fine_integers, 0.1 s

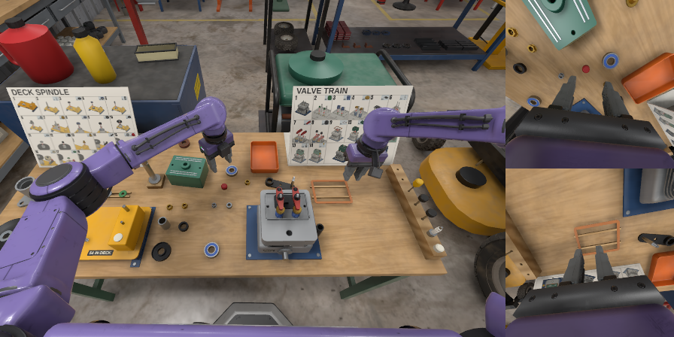R 527 -305 143, -1 1 -100, -4 100 1, 24. L 579 114 132, 0 0 -100, 67 -74 0, 50. Base. Camera 124 1 715, 60 1 -80, 1 -100 0
52745,-30547,14257,578,-31328,-88,2424,57879,11421,13175,29259,11352,19,5023,0,0,0

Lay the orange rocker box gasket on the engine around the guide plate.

54804,-34223,9138,404,-31408,-42,2424,57874,11419,13162,29264,11356,6,5023,8,0,0
